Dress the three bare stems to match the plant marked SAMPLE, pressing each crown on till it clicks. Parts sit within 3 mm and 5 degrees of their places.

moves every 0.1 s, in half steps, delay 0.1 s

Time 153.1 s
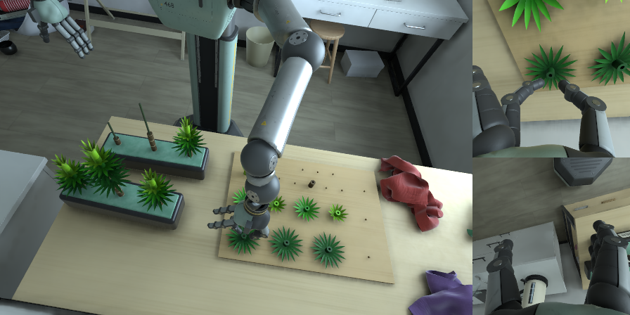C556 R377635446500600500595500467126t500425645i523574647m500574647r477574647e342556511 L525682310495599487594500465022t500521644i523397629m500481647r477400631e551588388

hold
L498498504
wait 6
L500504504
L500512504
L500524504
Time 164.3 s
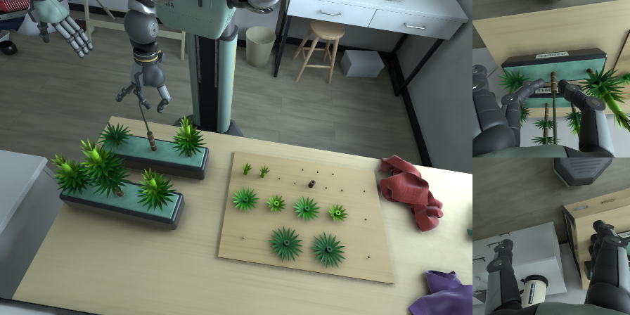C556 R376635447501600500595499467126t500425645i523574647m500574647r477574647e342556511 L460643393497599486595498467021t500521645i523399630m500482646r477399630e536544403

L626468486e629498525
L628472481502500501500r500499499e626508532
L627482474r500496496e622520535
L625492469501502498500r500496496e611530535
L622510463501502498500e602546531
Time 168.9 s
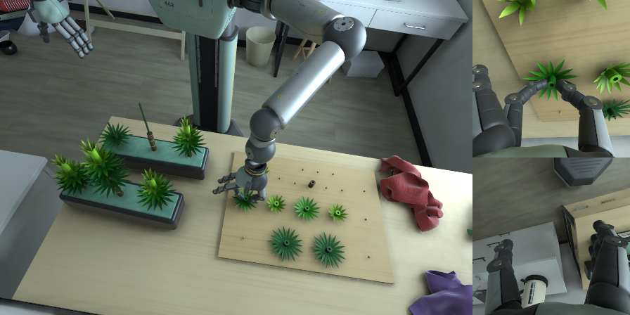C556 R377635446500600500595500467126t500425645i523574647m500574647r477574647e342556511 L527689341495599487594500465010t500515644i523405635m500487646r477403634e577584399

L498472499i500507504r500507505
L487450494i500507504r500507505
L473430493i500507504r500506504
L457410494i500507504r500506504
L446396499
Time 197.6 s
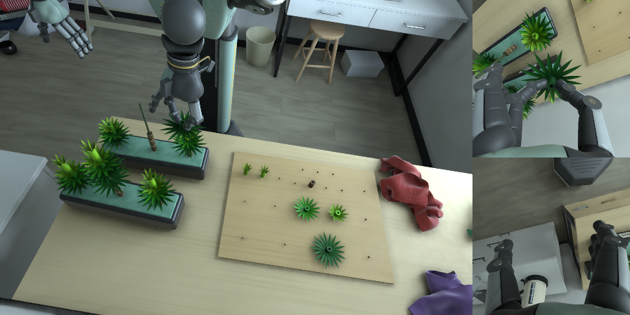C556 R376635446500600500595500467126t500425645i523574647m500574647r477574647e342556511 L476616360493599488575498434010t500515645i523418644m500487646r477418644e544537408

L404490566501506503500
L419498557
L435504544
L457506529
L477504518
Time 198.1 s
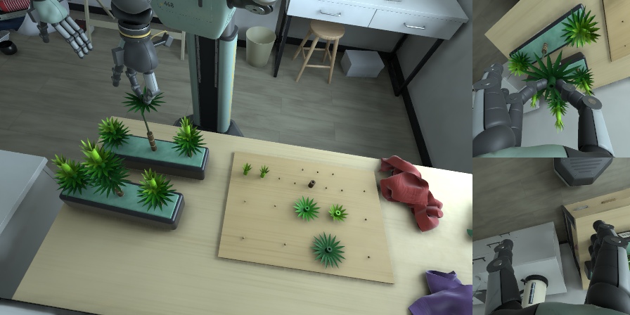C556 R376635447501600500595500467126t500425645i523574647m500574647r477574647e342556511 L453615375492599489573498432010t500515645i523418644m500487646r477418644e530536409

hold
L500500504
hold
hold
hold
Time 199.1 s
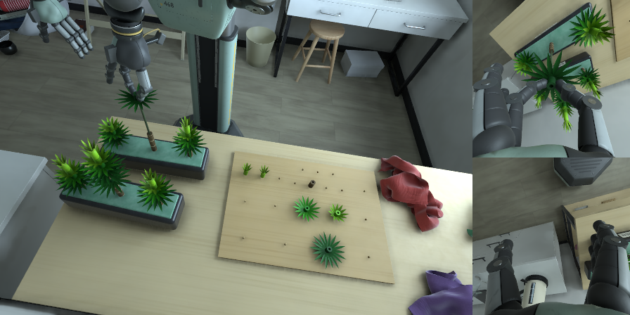C556 R376635447501600500595500467126t500425645i523574647m500574647r477574647e342556511 L452616376491599489573499432010t500515645i523418644m500487646r477418644e530536409

hold
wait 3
L502500501501500498500
L499504502
L498508504503500497500
L499510502
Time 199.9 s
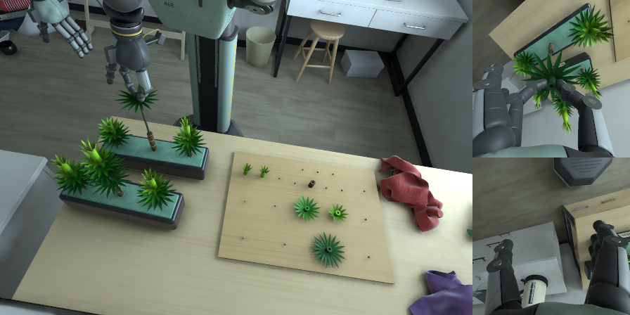C556 R376635447501600500595500467126t500425645i523574647m500574647r477574647e342556511 L451617376492599490573498432010t500515645i523418644m500487646r477418644e528536408

L502508501503500499500
L504508502503500499500
L504508502
L503508503
L503508503
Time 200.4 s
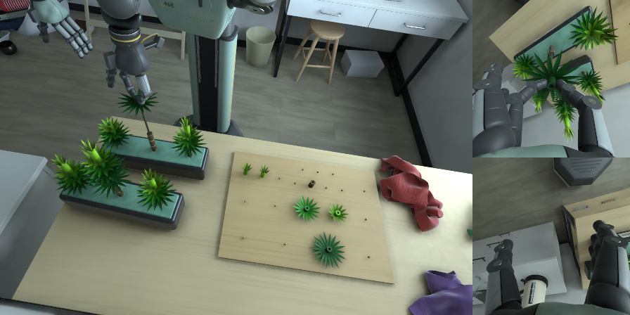C556 R376635446501600500595500467126t500425645i523574647m500574647r477574647e342556511 L451620376494599492573499431010t500515645i523418644m500487646r477418644e527538407

L502510501
L504498502
L502492501
hold
hold
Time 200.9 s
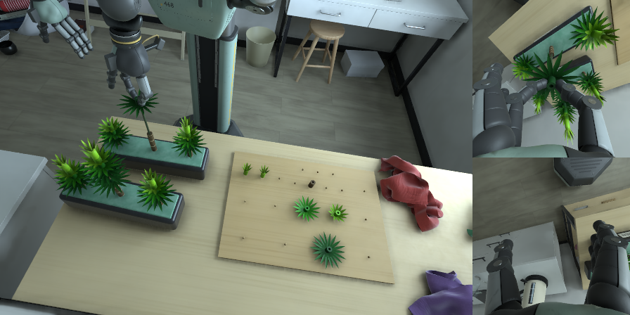C556 R376635446501600500595500467126t500425645i523574647m500574647r477574647e342556511 L451620377494599492573499431010t500515645i523418644m500487647r477418644e527538407

hold
hold
L501492503
L501486503
L504482502
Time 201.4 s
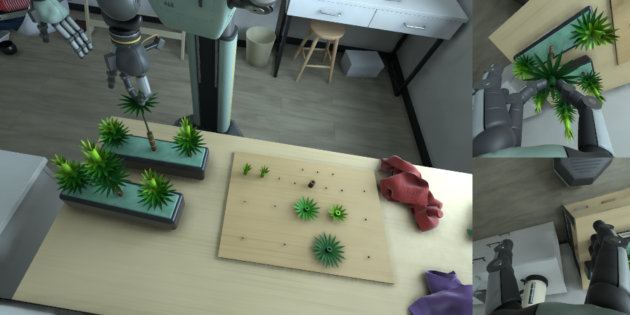C556 R376635446501600500595500467126t500425645i523574647m500574647r477574647e342556511 L451619377494599492573499431010t500515645i523418644m500487646r477419644e527537408

L504484502e493486512
L504490502
hold
hold
hold
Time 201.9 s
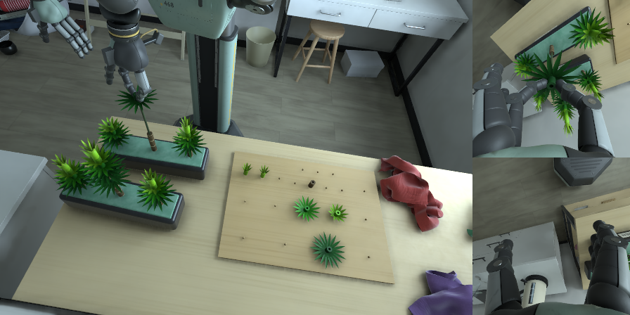C556 R376635447501600500595500467126t500425645i523574647m500574647r477574647e342556511 L451617377494599492573499431010t500515645i523418644m500487646r477419644e526535409

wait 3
L501500503
L501504503
L501508503499500502500
L504510502
L504510502497500501500
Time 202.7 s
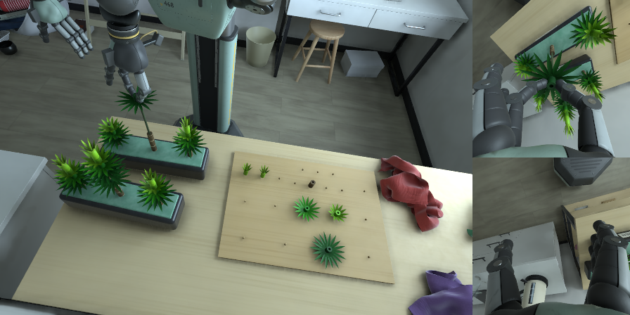C556 R376635447501600500595500467126t500425645i523574647m500574647r477574647e342556511 L451618377493599492573499431010t500515645i523418644m500487646r477419644e527536408

L504510502
L504508502
L504498502
hold
hold
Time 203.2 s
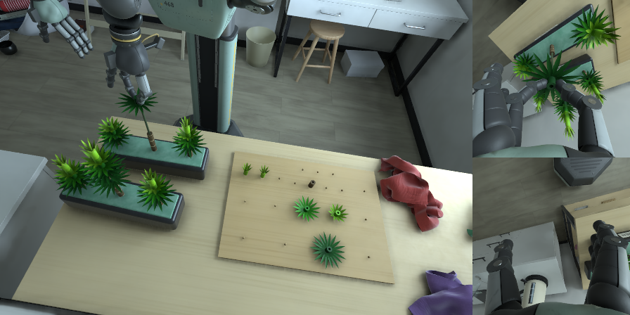C556 R376635447501600500595500467126t500425645i523574647m500574647r477574647e342556511 L451619377493599491573499431010t500515645i523418644m500487647r477419644e527537408

hold
hold
hold
L504494502
L504488502
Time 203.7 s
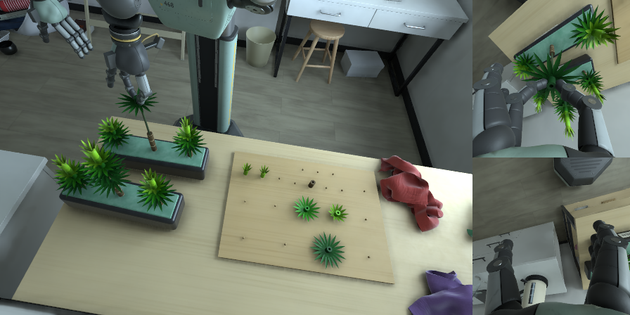C556 R376635447501600500595500467126t500425645i523574647m500574647r477574647e342556511 L451619377493599491573499431010t500515645i523418644m500487647r477419644e527536408

L504484502
L501484503
hold
hold
hold
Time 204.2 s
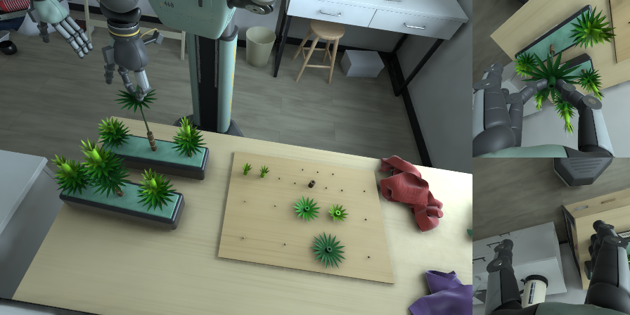C556 R376635447501600500595500467126t500425645i523574647m500574647r477574647e342556511 L451616377493599491573499431010t500515645i523418644m500487647r477419644e527535409

L504498500
hold
L504498502
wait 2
L502500501
L500504500
L500508500502500501500
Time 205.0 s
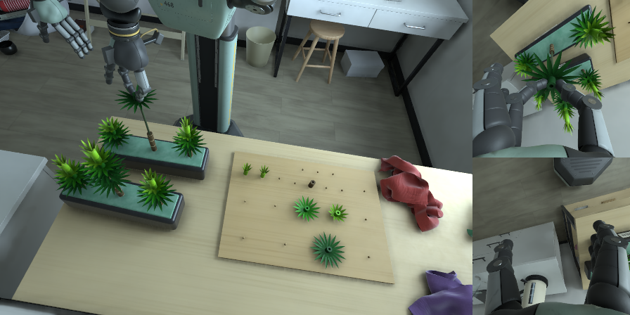C556 R376635447501600500595500467126t500425645i523574647m500574647r477574647e342556511 L451617377493599491573499431010t500515645i523418644m500487647r477419644e527536409

L502508501
L502508501
L504508502
L504508502
L504506502t500493498i500501500m500514494r500501500
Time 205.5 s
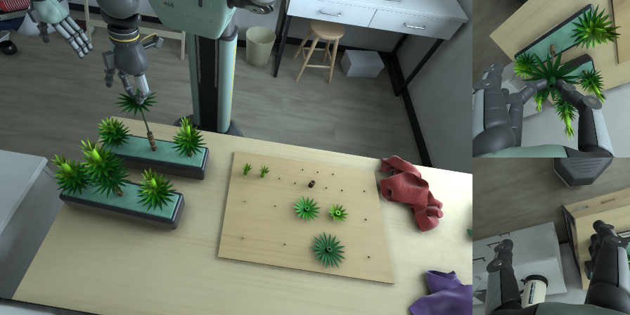C556 R376635446501600500595500467126t500425645i523574647m500574647r477574647e342556511 L450619376493599492573499431010t500515645i523418644m500487647r477419644e527537408

L504508502
L502498501
Li500503501m500513494r500503501
L502500501
hold
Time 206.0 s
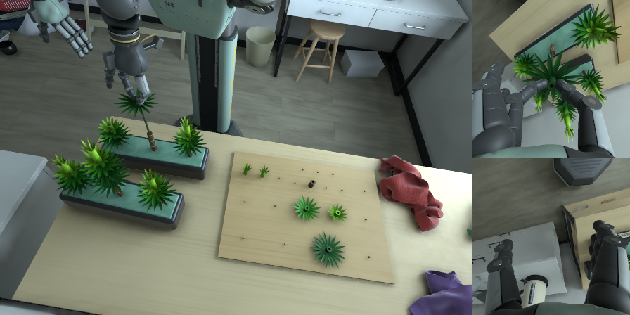C556 R376635446501600500595500467126t500425645i523574647m500574647r477574647e342556511 L450619376493599491573499431010t500515645i523421644m500488646r477421645e527537408

hold
hold
L504494502
L504488502
L503484503
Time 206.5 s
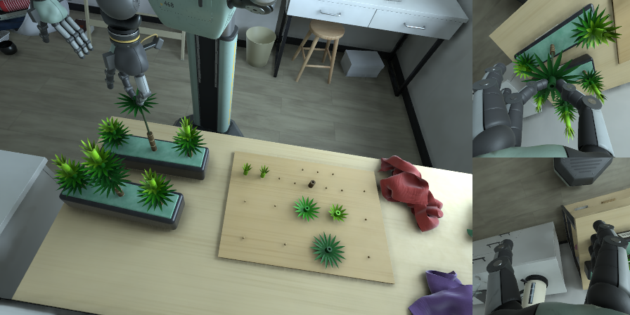C556 R376635446501600500595500467126t500425645i523574647m500574647r477574647e342556511 L450619376493599492573499431010t500516645i523422645m500488646r477422645e527537408

L503484503
hold
hold
hold
hold
hold
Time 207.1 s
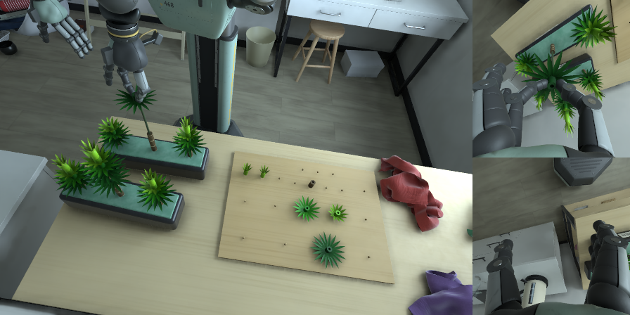C556 R376635446501600500595500467126t500425645i523574647m500574647r477574647e342556511 L450617376493599492573499431010t500516645i523422645m500488646r477422645e527536409

Lt500491496m500512495
hold
hold
L503500503
L505502504497500497500
L504506506496500494500
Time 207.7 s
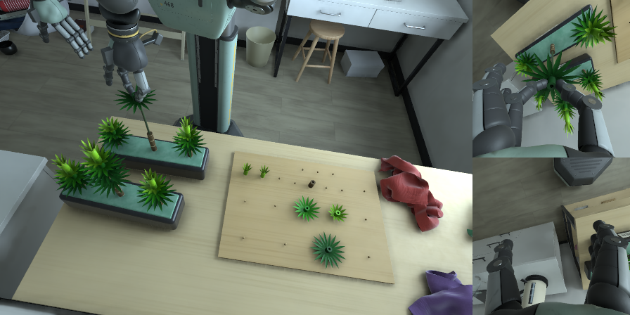C556 R376635446501600500595500467126t500425645i523574647m500574647r477574647e342556511 L450617377493599491573499431010t500515645i523422645m500487646r477422645e526536409

L504506506496500494500
L504508506497500497500
L503508503496500498500
L504508502
L504508502
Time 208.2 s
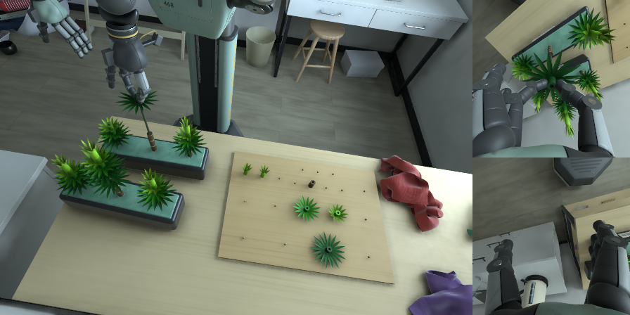C556 R376635447501600500595500467126t500425645i523574647m500574647r477574647e342556511 L451619377497599488573494432010t500515645i523422645m500487646r477422645e524536409

L504508502
L501508503
L501498503
hold
L502498501
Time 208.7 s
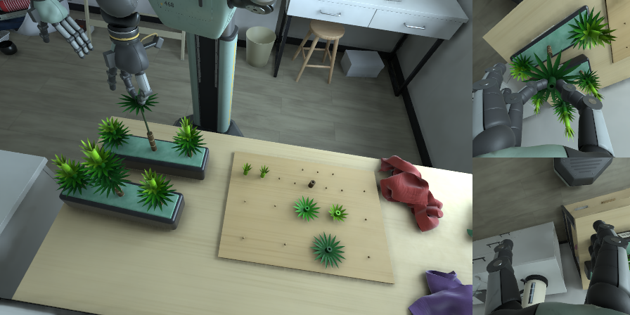C556 R376635447500600500595500468126t500425645i523574647m500574647r477574647e342556511 L451620377497599488573494432010t500515644i523422645m500488646r477422645e524536409

hold
hold
hold
L503492503
L503486503e494488513
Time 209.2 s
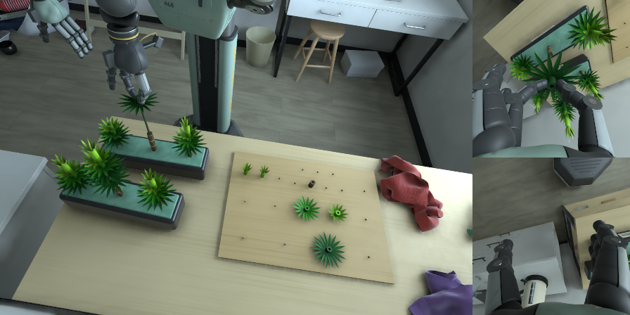C556 R376635446501600500595500467126t500425645i523574647m500574647r477574647e342556511 L451619377497599488573494432010t500515644i523422645m500488646r477422645e524536409

L502482501e492482518
L504484502e491484516
L504490502
hold
hold
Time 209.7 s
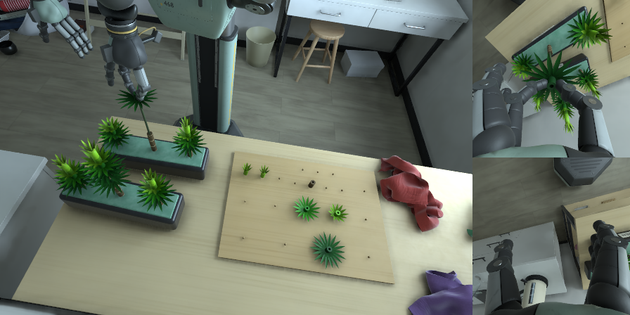C556 R376635447501600500595500467126t500425645i523574647m500574647r477574647e342556511 L451617377497599488573494432010t500515644i523422645m500488646r477422645e524533412

hold
hold
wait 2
L504500502502500501500
L505504498504500502500
L506506496504500502500
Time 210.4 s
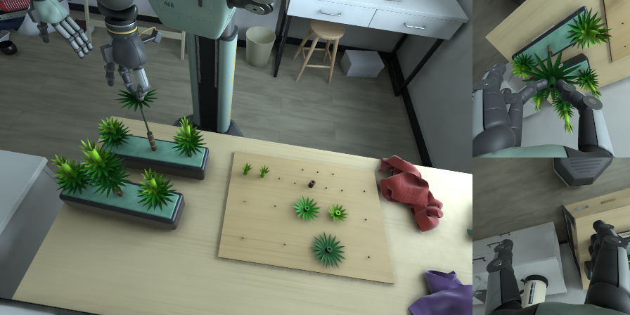C556 R376635447501600500595500467126t500425645i523574647m500574647r477574647e342556511 L451617377497599489573495432010t500515644i523422645m500488646r477422645e524533412

L505506498504500500500
L504508500504500500500
L504508502504500502500
L504508502
L504508502
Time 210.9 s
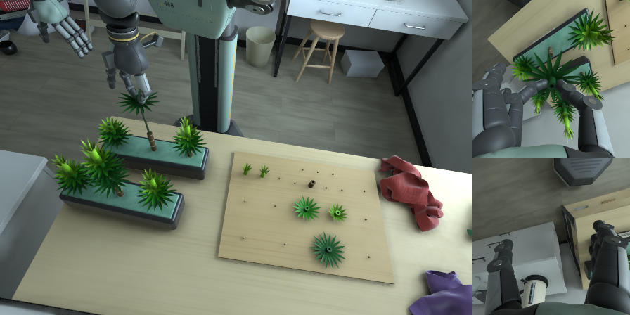C556 R376635447501600500595500467126t500425645i523574647m500574647r477574647e342556511 L451619377496600493573498431010t500515644i523422645m500488646r477422645e525535410

L504508502
L502508501
L502506501
hold
hold
